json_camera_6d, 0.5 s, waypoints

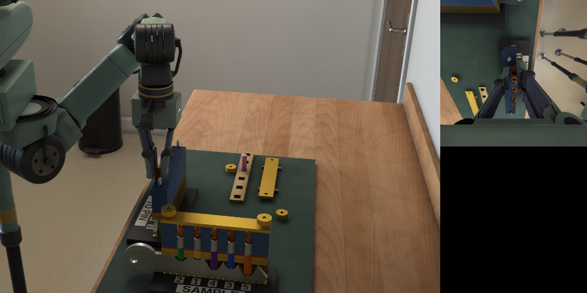R -119 38 1232, -2 90 44, -99 -8 12, 11. Base. Camera 744, 2 -90 -44
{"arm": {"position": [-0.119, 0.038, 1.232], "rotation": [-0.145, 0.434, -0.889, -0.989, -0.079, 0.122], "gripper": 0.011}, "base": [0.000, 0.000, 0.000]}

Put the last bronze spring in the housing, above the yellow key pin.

{"arm": {"position": [-0.120, 0.049, 1.238], "rotation": [-0.145, 0.434, -0.889, -0.989, -0.079, 0.122], "gripper": 0.008}, "base": [0.000, 0.000, 0.000]}
